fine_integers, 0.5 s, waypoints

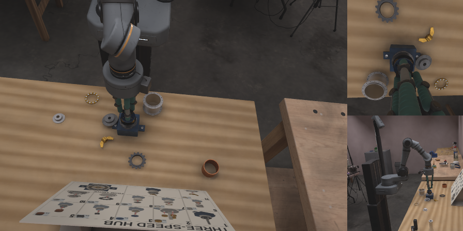R 453 81 117, 0 0 -100, 71 -70 0, 28. Base. Camera 868 162 795, -52 9 -85, -3 99 12
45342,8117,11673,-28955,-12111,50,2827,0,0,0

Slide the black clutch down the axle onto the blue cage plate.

45340,8099,9813,-28958,-12122,23,2575,-1,-3,0
